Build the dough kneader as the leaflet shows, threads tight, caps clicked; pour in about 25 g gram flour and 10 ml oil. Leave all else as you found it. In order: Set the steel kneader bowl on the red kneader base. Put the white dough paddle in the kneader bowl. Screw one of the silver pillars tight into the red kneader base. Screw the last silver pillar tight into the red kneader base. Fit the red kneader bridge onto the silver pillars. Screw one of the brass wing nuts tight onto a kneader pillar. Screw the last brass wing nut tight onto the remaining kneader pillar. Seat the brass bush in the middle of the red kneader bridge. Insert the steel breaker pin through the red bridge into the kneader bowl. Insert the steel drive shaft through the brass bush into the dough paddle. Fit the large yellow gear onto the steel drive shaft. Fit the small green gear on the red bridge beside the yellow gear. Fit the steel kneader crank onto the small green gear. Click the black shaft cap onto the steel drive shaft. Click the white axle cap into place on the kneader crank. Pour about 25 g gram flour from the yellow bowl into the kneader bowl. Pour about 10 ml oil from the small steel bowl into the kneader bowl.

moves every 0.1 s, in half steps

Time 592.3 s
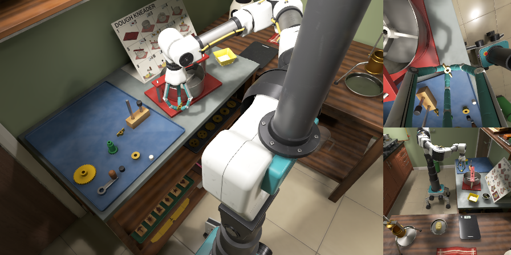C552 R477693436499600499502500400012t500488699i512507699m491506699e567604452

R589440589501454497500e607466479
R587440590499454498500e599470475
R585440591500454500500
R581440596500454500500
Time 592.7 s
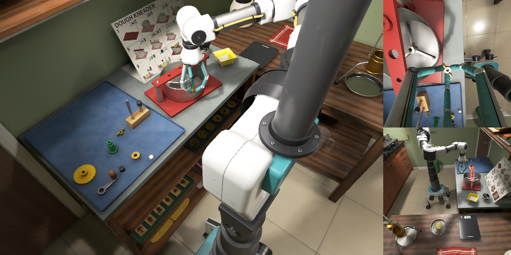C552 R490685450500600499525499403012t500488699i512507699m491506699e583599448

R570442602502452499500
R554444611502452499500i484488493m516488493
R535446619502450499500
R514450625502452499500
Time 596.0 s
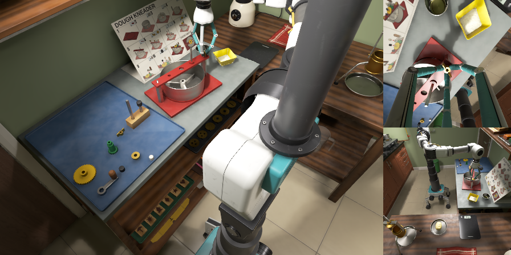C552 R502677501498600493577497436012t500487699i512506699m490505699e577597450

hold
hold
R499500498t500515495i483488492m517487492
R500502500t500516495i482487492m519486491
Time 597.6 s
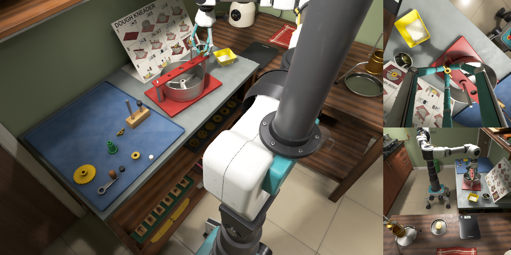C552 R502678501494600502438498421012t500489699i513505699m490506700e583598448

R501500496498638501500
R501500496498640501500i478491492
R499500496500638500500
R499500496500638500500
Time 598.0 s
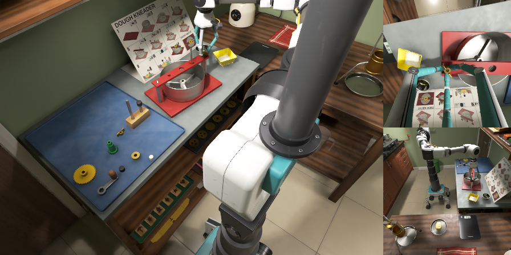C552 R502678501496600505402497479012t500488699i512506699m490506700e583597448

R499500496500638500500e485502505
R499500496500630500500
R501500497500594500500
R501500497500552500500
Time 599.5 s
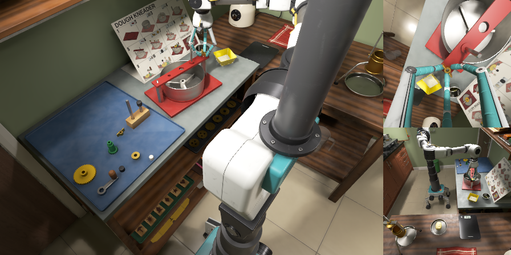C552 R503678501502600506423497564020t500483699i515509699m487507699e580598449

Rt500487500i511507500m487508500
Rt500489500i510506500m488507500
Rt500494501
hold
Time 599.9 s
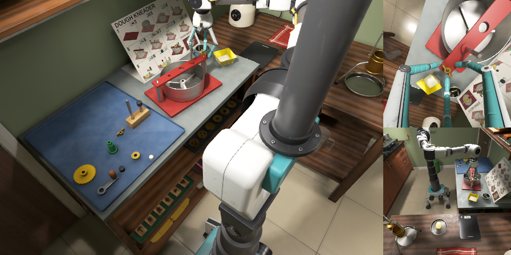C552 R503678501502600506423497564048t500470700i527516699m474515699e580598449

hold
R497494499498500501500
R491488505494500502500
R487482511492500502500
R484478516490500503500
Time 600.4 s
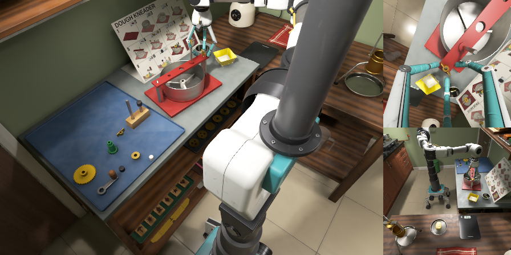C552 R501677502501600503423499564048t500470700i527516699m474515699e579598450

R482480508492500502500
R480486496494500502500
R474492485
R470496484
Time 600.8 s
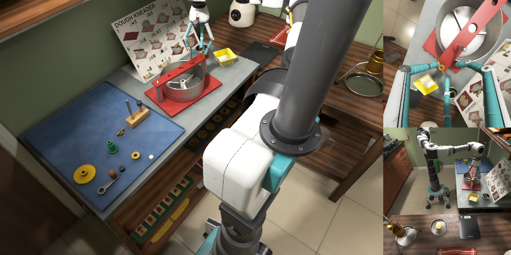C552 R498675503500600500423500564049t500469700i527516699m474515699e575597451

R466496492e469496508
R465496501
R468496512t500503499
R473498521
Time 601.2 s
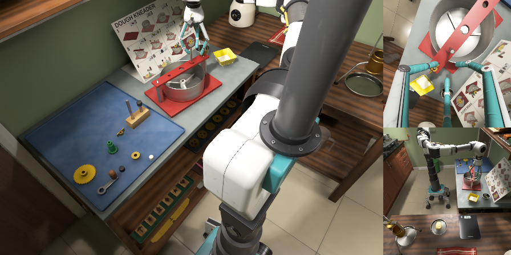C552 R493675503500600499423500564050t500466700i527516699m474515699e570597452

R484498528t500505499
R495498531t500506499
R508498531
R519498528
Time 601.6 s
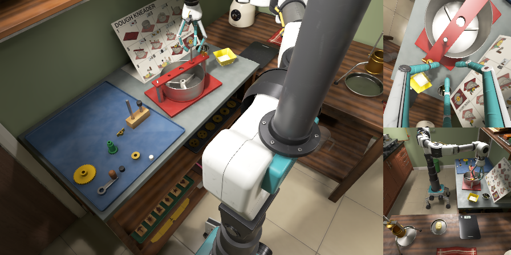C552 R492675508500600499423500564048t500471699i527516699m474515699e566597452

R527498521
R533496511
R536498501
R535498491t500499500
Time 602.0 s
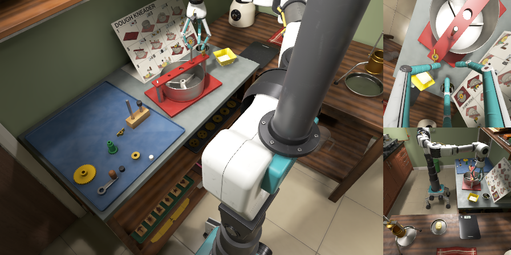C552 R497675511500600500424500564045t500474698i527516699m474515699e568597452

R529498480t500497501
R525498471t500496501
R514498466t500495501
R507498462t500493501
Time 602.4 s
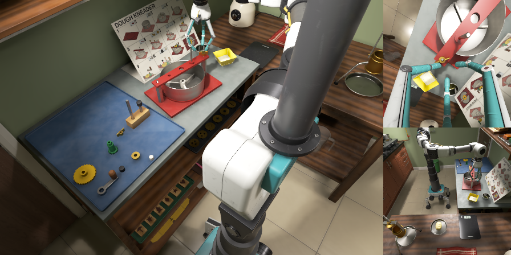C552 R500675507500600500423500564045t500474698i527516699m474515699e574597451

R494498462t500492501
R485498465t500493502
R476498470t500495501
R468498479t500496501
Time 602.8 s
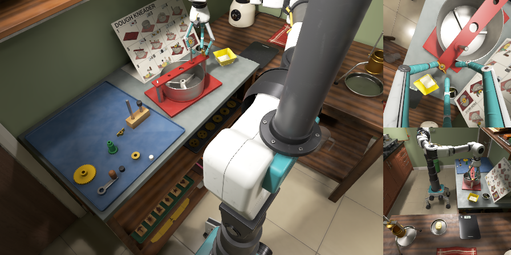C552 R498676503500600500423500564050t500466700i527516699m474515699e575597451

R465496488
R465496501t500501500e461496510
R468496510t500503499
R472496519t500505499
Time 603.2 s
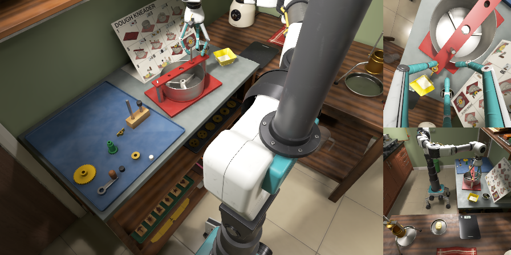C552 R494676503500600499423501564052t500464700i527516699m474515699e571597452

R481496527t500506499
R491496530t500507499
R501496531t500508499
R513496529t500508499
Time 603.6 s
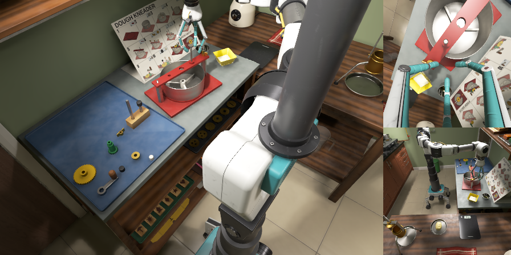C552 R491676508500600499423500564049t500469700i527516699m474515699e566597452

R524496524t500506499
R533496517
R535498506t500501500
R536498495t500499500
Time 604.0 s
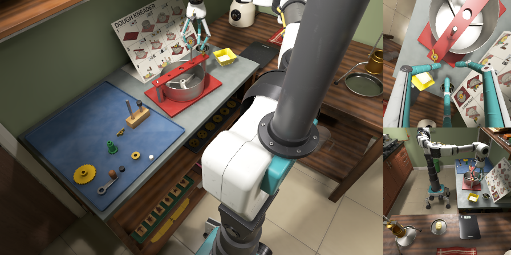C552 R496675511500600500424500565045t500475699i527516699m474515699e568597452

R530500482t500497501
R528498475t500495501
R517498467t500494501
R509498462t500492501
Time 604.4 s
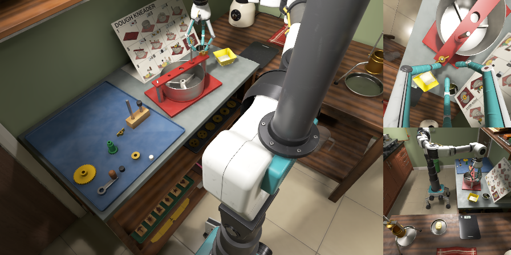C552 R500675508500600500424500564045t500475698i527516699m474515699e573597451

R496498461t500492501
R489498464t500492502
R478498469
R469498476t500496501
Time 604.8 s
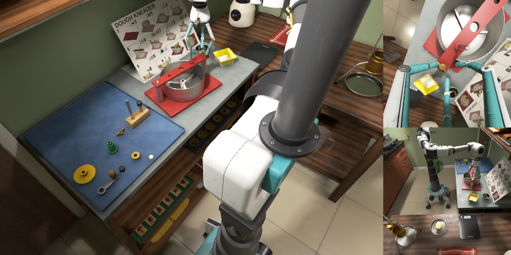C552 R499676503500600500423500564050t500467700i527516699m474515699e576597451

R464496486
R463496497e466498506
R467496508t500502499e463494508
R472496517t500504499
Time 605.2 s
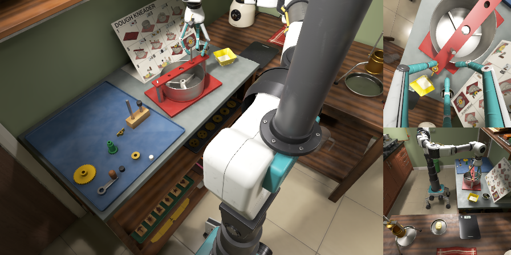C552 R493676503500600499423500564053t500463700i527516699m474515699e571597452

R481498525t500506499
R489496531t500507499
R499496532t500508499
R512496530t500508499
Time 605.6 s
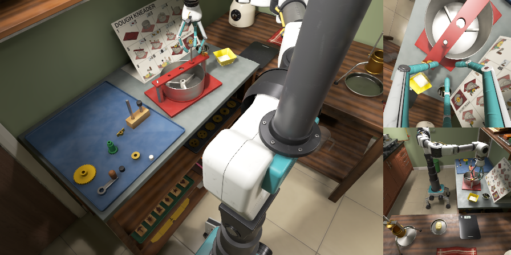C552 R491676508500600499423500564049t500468700i527516699m474515699e566597452

R516496524t500507499
hold
hold
R504498499t500499500
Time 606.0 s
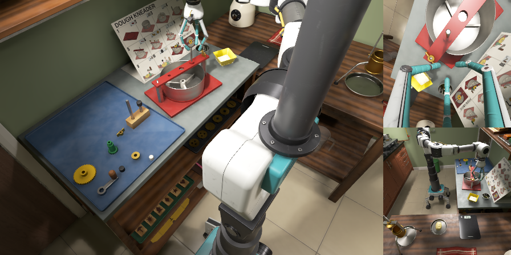C552 R493676510500600499424500564045t500474699i527516699m474515699e565597452

Rt500498500
Rt500497500
hold
R503498497t500496501
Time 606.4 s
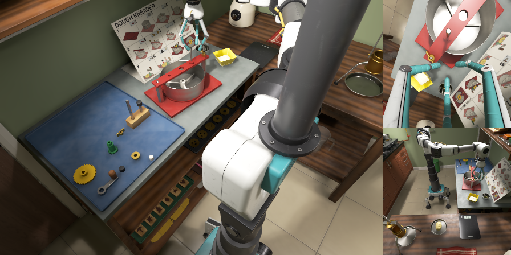C552 R493676511500600500424500564046t500473698i527516699m474515699e566597452

R512498498t500496501
R523498501t500495501
R532498496t500495501
R534498489t500494501
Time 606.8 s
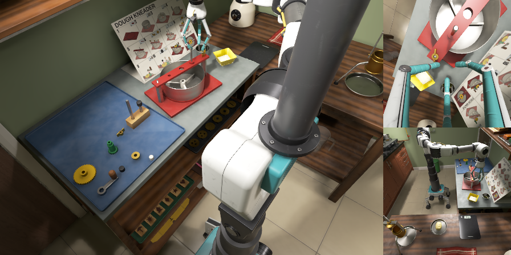C552 R496676511500600500424500564047t500471699i527516699m474515699e568597452

R531498480t500495501
R525498473
R516498465
R507498462
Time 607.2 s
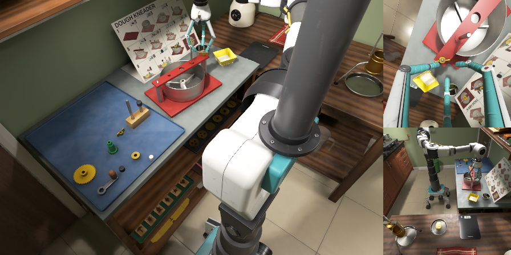C552 R500676507500600500424500564048t500470699i527516699m474515699e574597451

R494498462t500495501
R483498466
R475496472t500497501
R468496479t500499501
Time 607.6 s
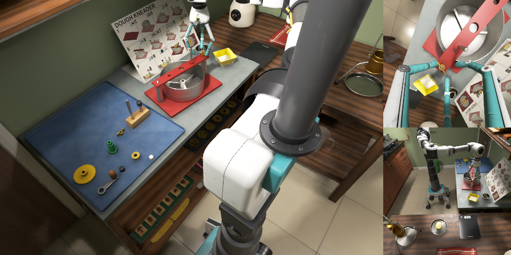C552 R498676502500600500423500564051t500466700i527516699m474515699e575597451

R465496490
R465496501t500502499
R468496510t500504499
R472496519t500505499
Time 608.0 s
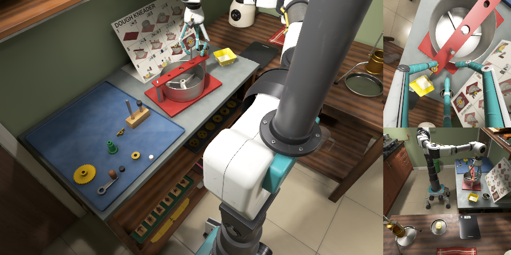C552 R493676503500600499423500564052t500464700i527516699m474515699e570598452

R483496526t500506499
R493494530t500507499e472496505
R502486520t500507498
R510478505t500507498
